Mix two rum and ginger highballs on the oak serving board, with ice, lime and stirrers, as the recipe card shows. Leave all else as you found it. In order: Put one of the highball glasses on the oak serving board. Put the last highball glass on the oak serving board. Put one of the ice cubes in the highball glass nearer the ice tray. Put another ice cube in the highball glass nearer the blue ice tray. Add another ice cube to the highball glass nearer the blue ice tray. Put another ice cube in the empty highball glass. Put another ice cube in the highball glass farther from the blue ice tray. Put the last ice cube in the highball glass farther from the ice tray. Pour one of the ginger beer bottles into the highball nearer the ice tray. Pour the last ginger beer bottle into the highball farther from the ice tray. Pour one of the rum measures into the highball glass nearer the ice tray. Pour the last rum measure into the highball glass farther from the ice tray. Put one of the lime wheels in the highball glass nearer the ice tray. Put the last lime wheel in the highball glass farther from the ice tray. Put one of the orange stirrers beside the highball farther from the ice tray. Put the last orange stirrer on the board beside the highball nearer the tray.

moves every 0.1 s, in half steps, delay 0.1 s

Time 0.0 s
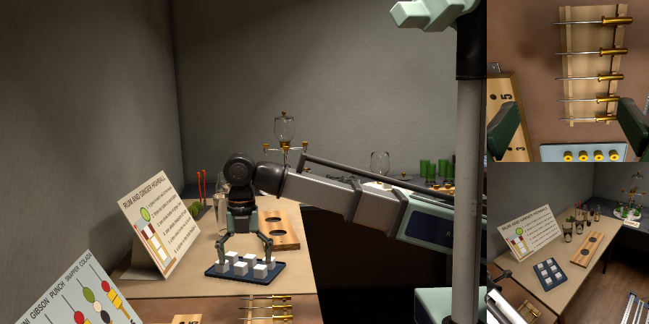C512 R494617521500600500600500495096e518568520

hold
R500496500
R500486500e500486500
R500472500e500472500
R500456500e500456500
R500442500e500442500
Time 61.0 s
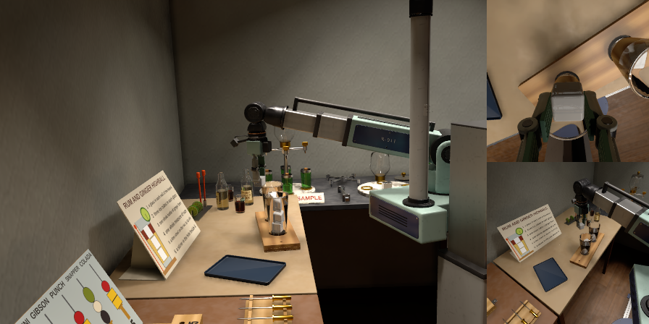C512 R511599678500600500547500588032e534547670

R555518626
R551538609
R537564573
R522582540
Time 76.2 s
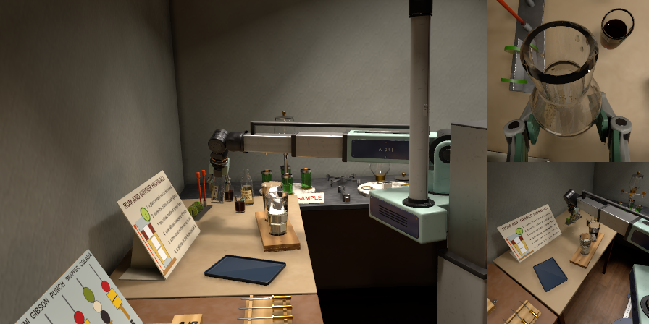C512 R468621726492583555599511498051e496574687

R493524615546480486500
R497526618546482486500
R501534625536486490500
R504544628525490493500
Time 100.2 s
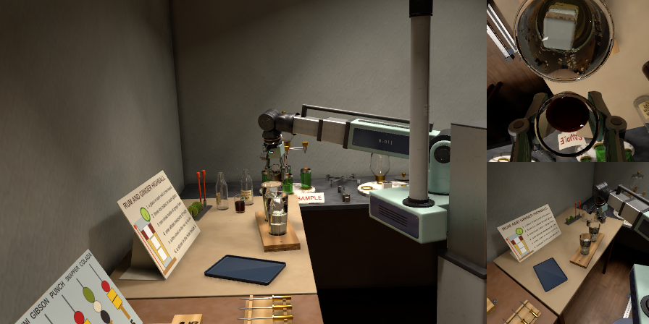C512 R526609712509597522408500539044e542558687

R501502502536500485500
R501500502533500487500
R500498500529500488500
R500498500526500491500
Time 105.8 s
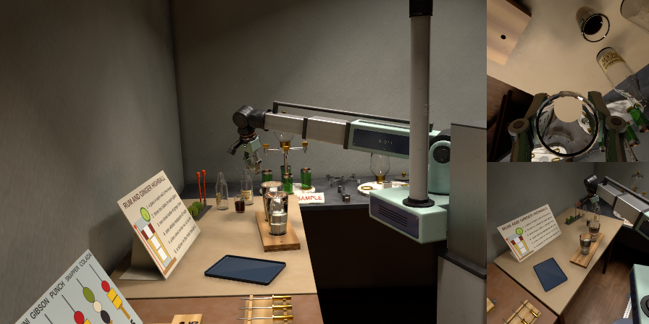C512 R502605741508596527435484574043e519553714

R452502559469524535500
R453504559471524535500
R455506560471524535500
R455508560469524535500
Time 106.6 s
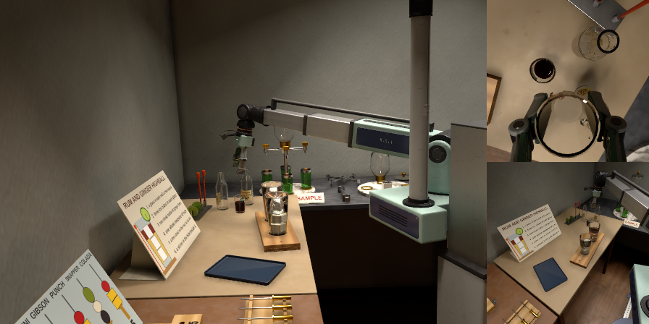C512 R487607760473596496461493592043e522556748

R451536596478516525500
R449550610487510515500
R452570613
R459584611
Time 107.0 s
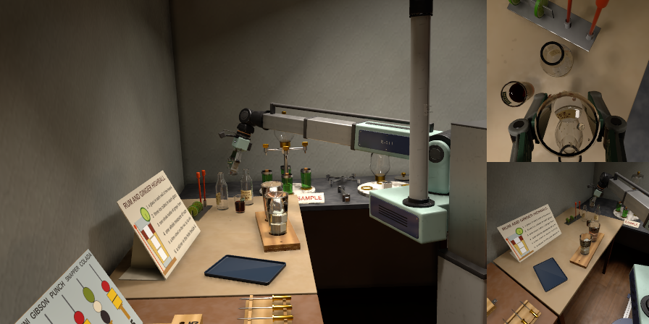C512 R479613775461591488470500595043e519564767

R470602595499502502500
R479616579
R488624557
R494620536
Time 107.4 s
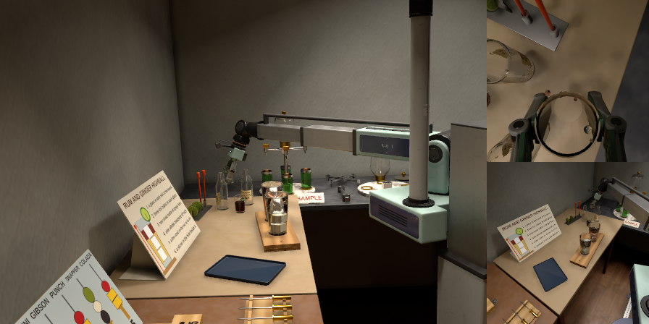C512 R474630790460591487471500596043e514580780

R497598518
R498572508500500500524
R499542502
hold
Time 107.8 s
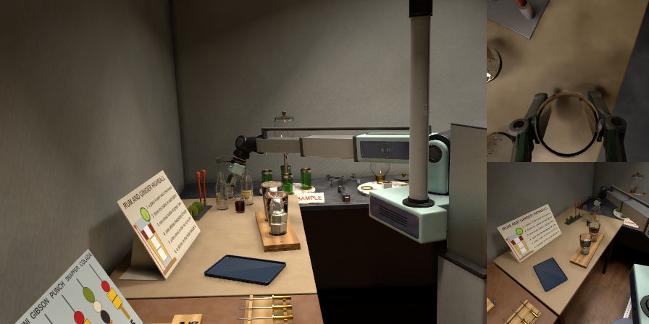C512 R474645794459591487471500596053e514592783

hold
hold
hold
R510480503
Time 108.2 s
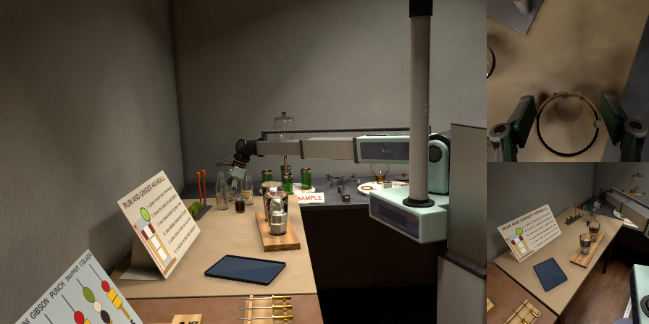C512 R474647794459591487471500596068e514593783

R517458505
R525430501
R526414489500502500500
R516404459499504504500
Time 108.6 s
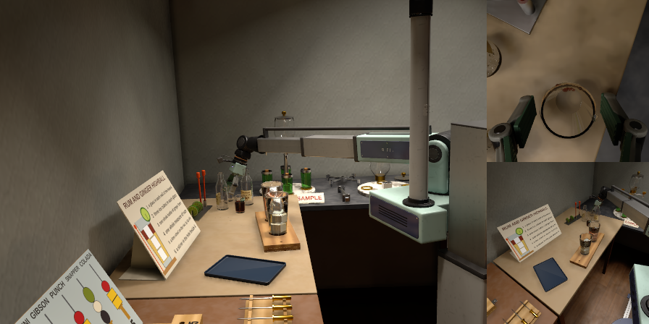C512 R476640794459591488471500596068e517585782

R504400428498506506500
R502404401498508508500
R507410385499510510500
R525420380499510510500
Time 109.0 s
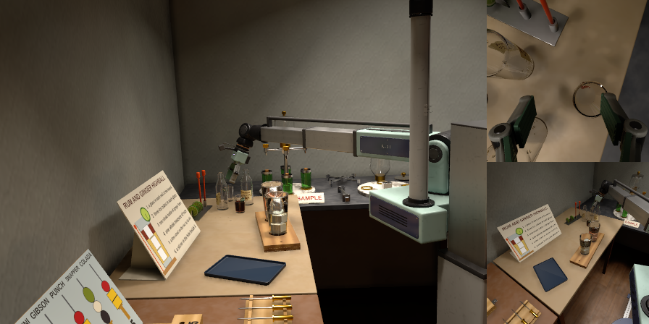C512 R478622780456589489475500597068e520572769

R543428381499510512500
R567444386497510510500
R586460392497510510500
R603490405497510510500
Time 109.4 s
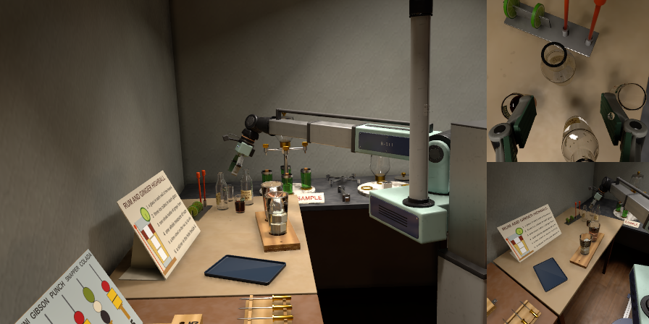C512 R485613764451586491480499598068e533565750

R605524420497510512500
R578564440497508510500
R541594458497508510500
R503594474
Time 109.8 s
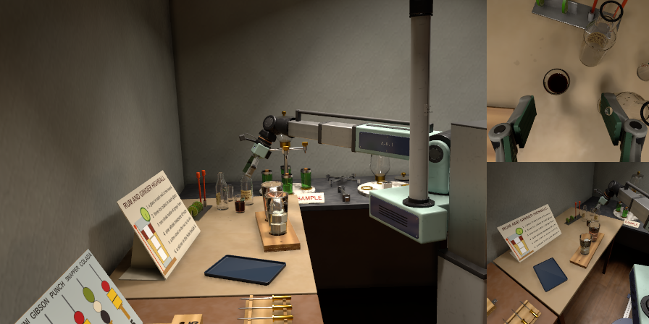C512 R500617751445583492485499599068e549573737

R486580485499504504500
R484550491
hold
R496510499
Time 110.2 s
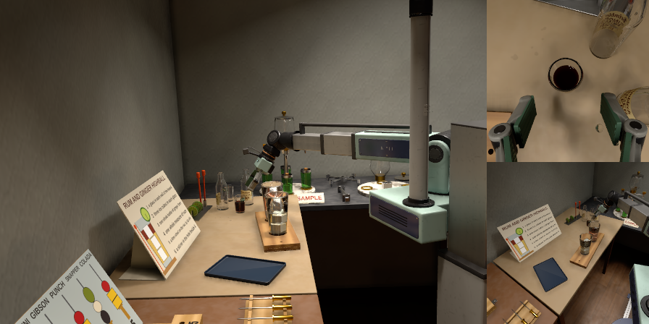C512 R498629749443582493487500599068e548582735

hold
hold
hold
hold
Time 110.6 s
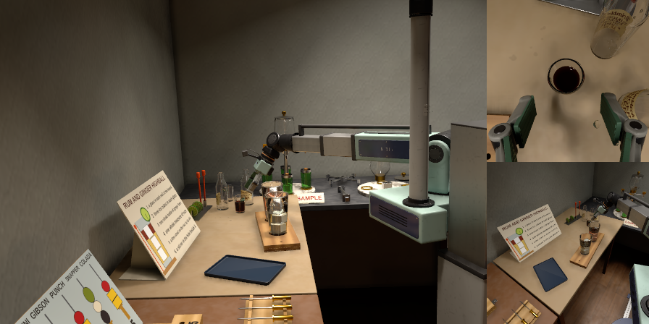C512 R498630749443582493487500599068e548582735

hold
hold
R488516499
R474534495
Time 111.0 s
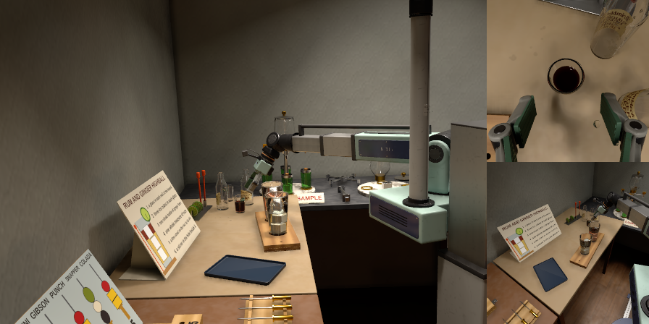C512 R498630749443582493487500599068e548583735

R454560493
R444578492
R446578493
R454564493
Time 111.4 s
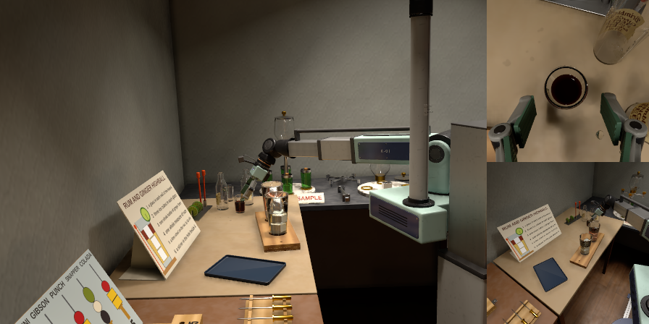C512 R491639748443582493487500599068e541592735

R472540496
hold
R494508498
R498502499500500500464
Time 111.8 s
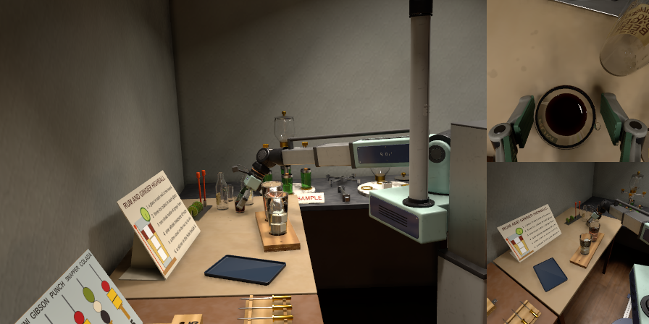C512 R486646747443582493487500599068e537596735

hold
R500500500
hold
hold
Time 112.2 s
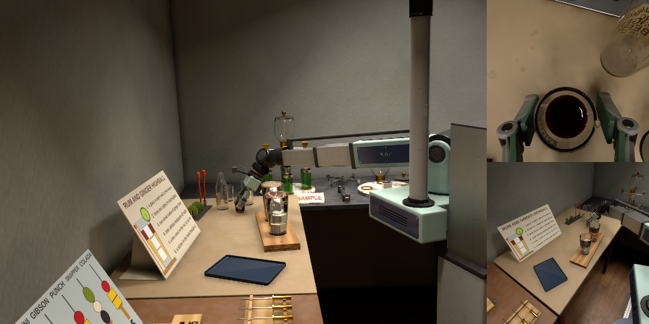C512 R486646747443582493487500599044e537596735

hold
hold
hold
R501478498
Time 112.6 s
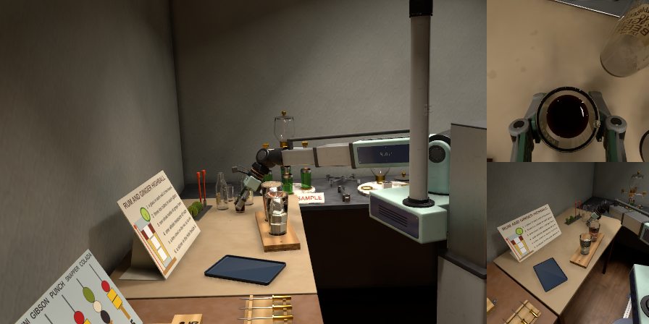C512 R486646747443582493487500599044e537596735

R504452493
R512416481501498498500
R521390464503494497500
R532378449507484492500
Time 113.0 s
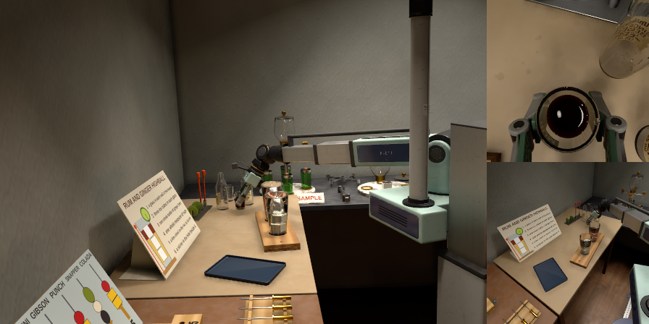C512 R487638745444582493487500599044e539587732

R537376438510472486500
R543382431514462481500
R547388426516458480500
R551396417517456478500
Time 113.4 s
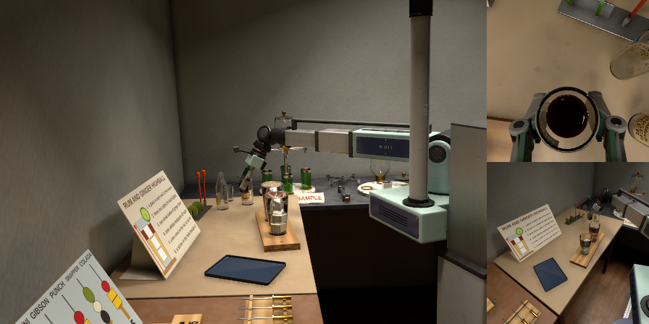C512 R493618736451587490472495596044e540568724

R554404409517456478500
R557414404517456476500
R561424399517456476500
R564436394516454475500
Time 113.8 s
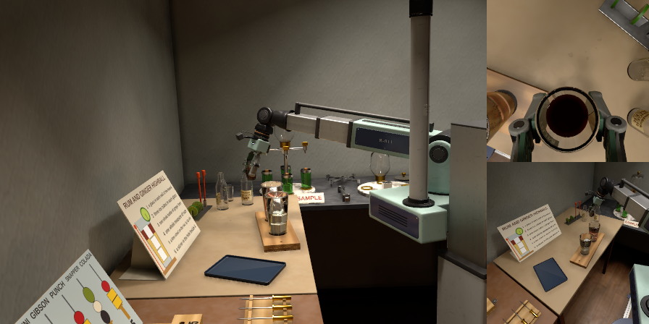C512 R502603721465593489449491586044e542552711

R566450388516454475500
R570470383515454477500
R570488381517456478500
R570510381517456478500
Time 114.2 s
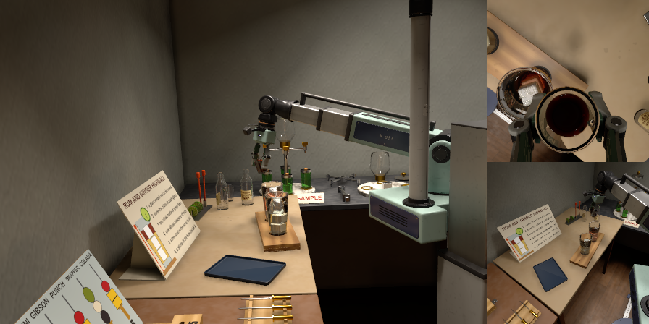C512 R512595703480598491428492569044e545545693

R566528382517456476500
R562548387517456476500
R556560393514460479500
R542560412511470484500
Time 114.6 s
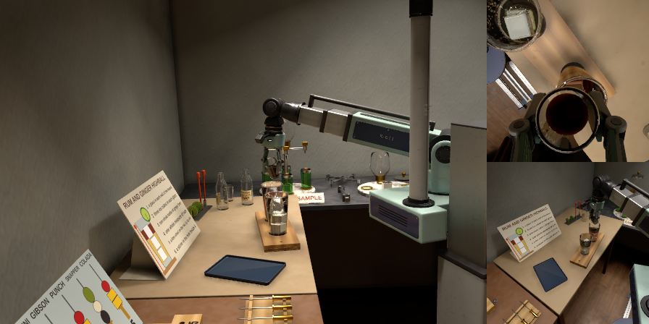C512 R523600684494600498413496549044e549550674

R528552433507480490500
R514534460
R506518479
hold
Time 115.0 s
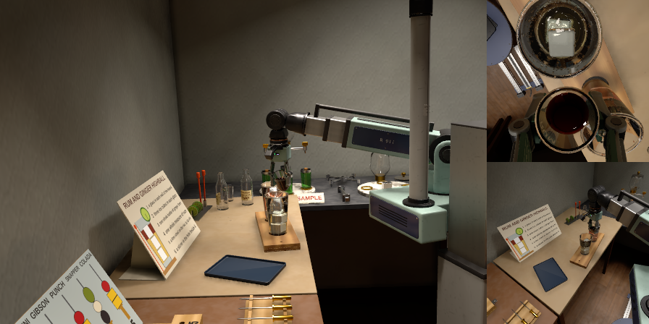C512 R527608674500600502408500539044e551556665

hold
hold
hold
R502502501507500496500
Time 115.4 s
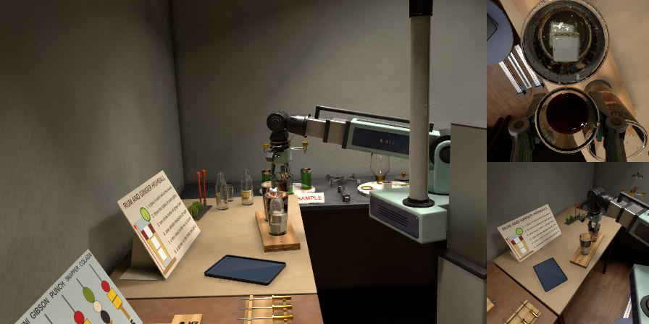C512 R528609673500600502408500539044e551556665

R501504502514500494500
R501504502526500489500
R501504502533500487500
R501502502536500485500
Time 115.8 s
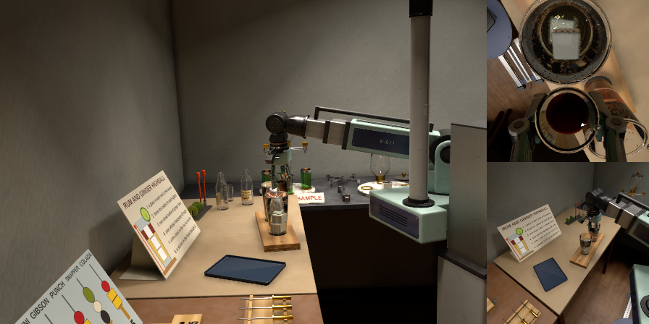C512 R528609674504599511408500539044e549557660

R499500502533500487500
R499500502529500488500
R500498500524500488500
R500498500522500490500
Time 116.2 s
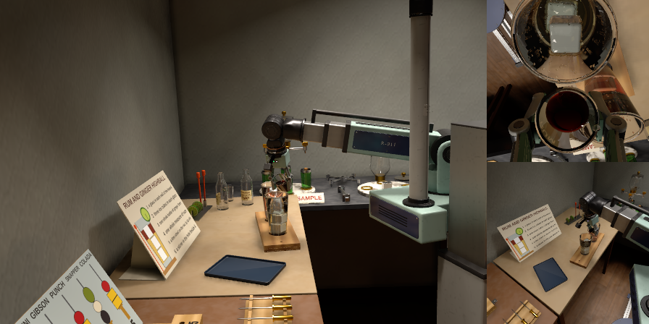C512 R528610674512595528408500539044e545559652

R501498498521500492500
R501498498521500492500
R499498498521500492500
R498498499521500492500
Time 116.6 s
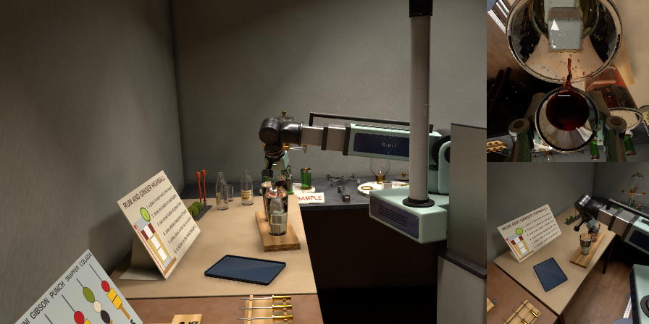C512 R528609674517590540408500539044e543561647

R499498498521500492500
R501496498521500492500
R501496498521500492500
R499496498521500492500
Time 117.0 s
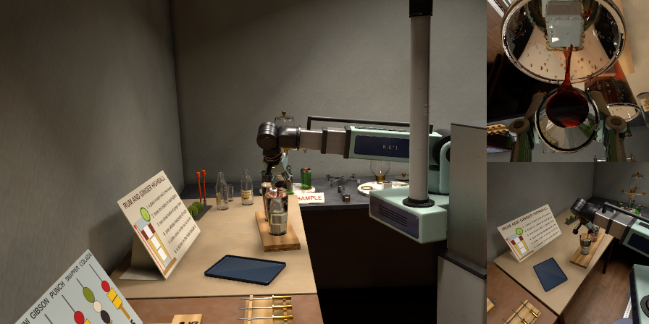C512 R528609674521584549408500539044e541564642

R499498498521500492500
R499498498519500491500
R499498498520500489500
R499496498522500490500
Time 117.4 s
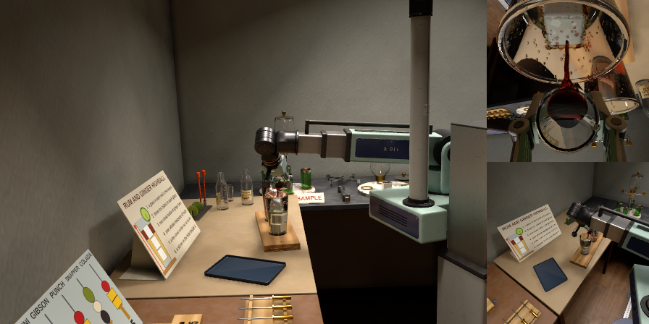C512 R528609673525576560408500539044e538567638

R499496496521500492500
R497494495521500492500
R497494495521500492500
R497494495521500492500
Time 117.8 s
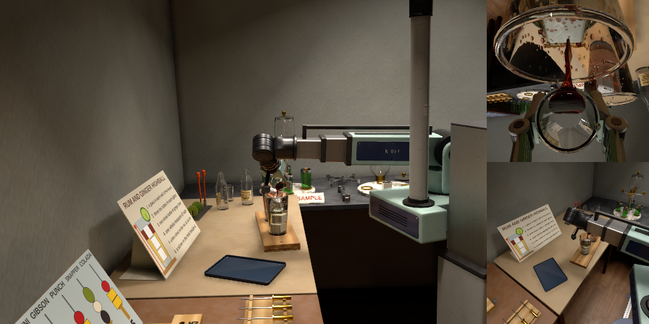C512 R527608673528568567408500539044e536571633

R497494495521500492500
R499494496522500490500
R499492496522500490500
R498492493524500488500
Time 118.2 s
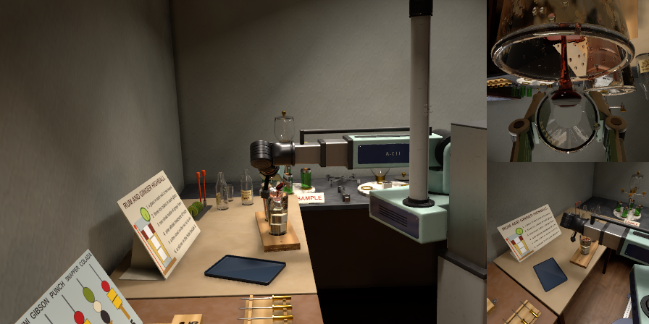C512 R527607672532558575408500539044e534575629

R496492493526500489500
R496492493526500489500
R498494493523500492500
R499494496514500494500
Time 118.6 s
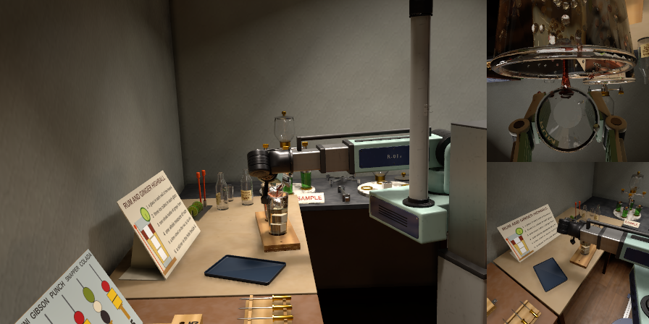C512 R527606671535545582408501539044e532580625

hold
hold
R500500500
hold
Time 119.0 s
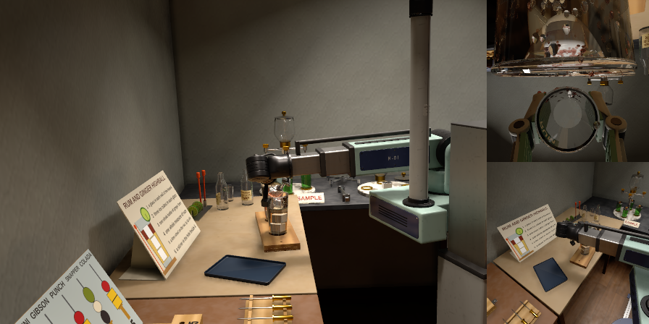C512 R527605671536541584408501539044e531581624

hold
R499502502493500502500
R501504504486500506500
R504508507474500511500
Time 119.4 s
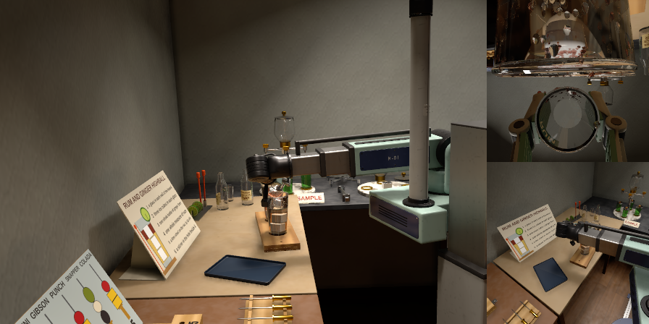C512 R526606671535542583408501539044e531580625

R505510510464500515500
R505512510460500517500
R505510512459500519500
R506504521466502517500
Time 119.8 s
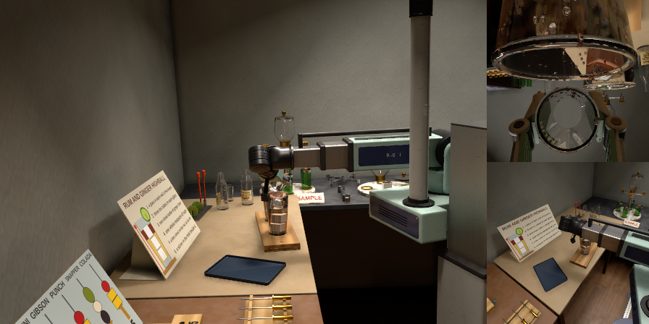C512 R527608673531562572408501539044e535573631

R508494536472504517500
R509484555477510520500
R506476573478518527500
R499472583476522531500
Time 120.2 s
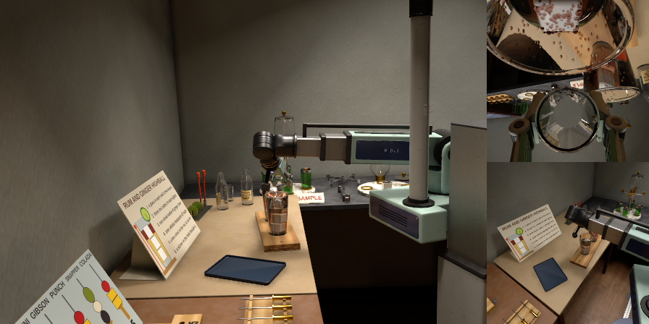C512 R528607678526574562409498542044e539565643

R491472587475526534500
R481474586475526534500
R473478584475526536500
R467484584475526536500
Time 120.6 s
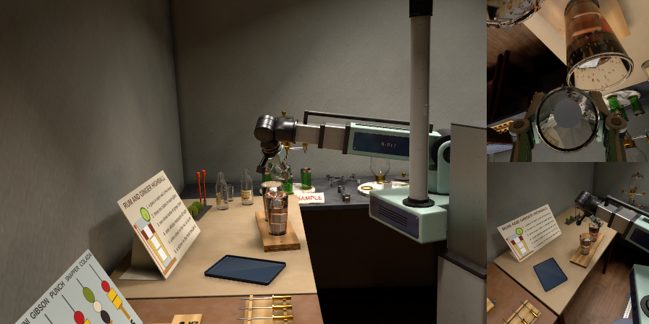C512 R527602692519586547417488555044e540556661

R461490582475526536500
R457496581473526534500
R454502580473526534500
R452510580473526534500
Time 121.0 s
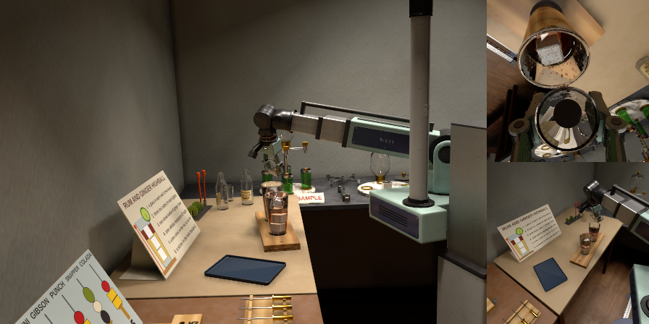C512 R520601707506595530431482570044e539552680

R450516577475526536500
R449522575475526536500
R448528572475526536500
R446534570473526536500
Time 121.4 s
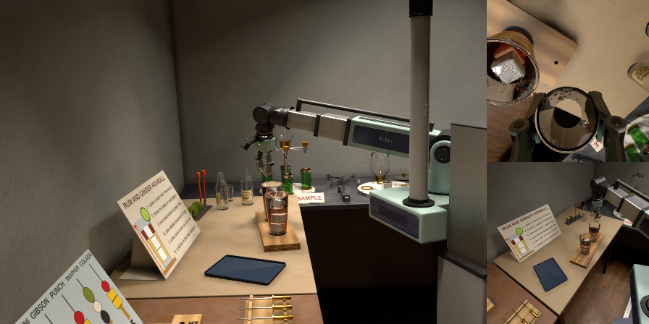C512 R513604718492598518444481580044e539553697

R447538568473526536500
R448544564475526536500
R449548560475526536500
R450552556475526536500
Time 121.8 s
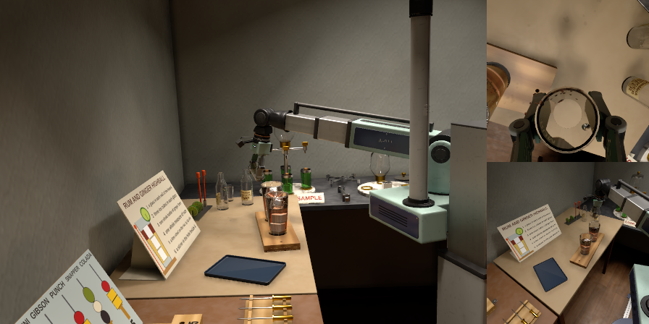C512 R504610728474596506460484590044e539560712

R451556554473528536500
R451560552473528536500
R454566551473526534500
R452580551476524531500
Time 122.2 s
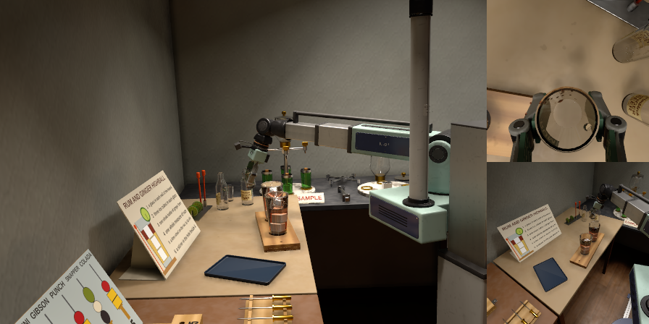C512 R496620737456590497476492597044e541571724

R451594552482520526500
R455606547489512518500
R466608538
R479592523
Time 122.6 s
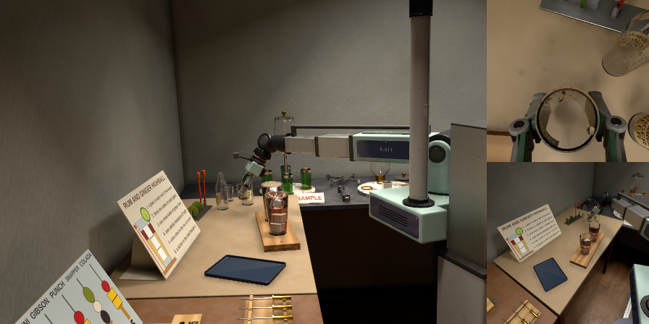C512 R488635745444582493486499599044e539588733

R489570509498502501524
R495542503
hold
R500508500
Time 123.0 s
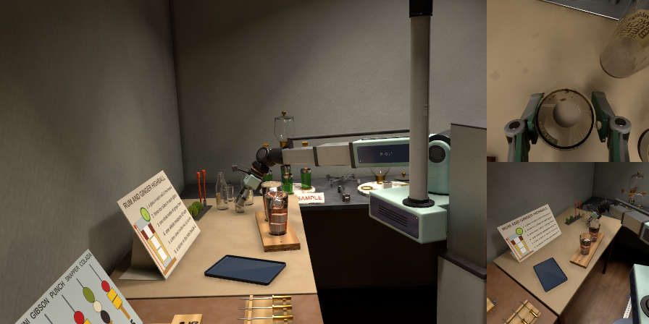C512 R486646747443582493488500599068e537596735

hold
hold
hold
R512484501
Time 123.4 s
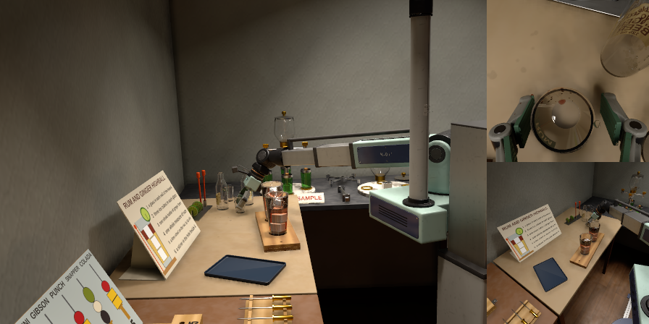C512 R486646747443582493488500599068e537596735

R522466502
R535444500501500498500
R537430494501502496500
R516424473500506487500
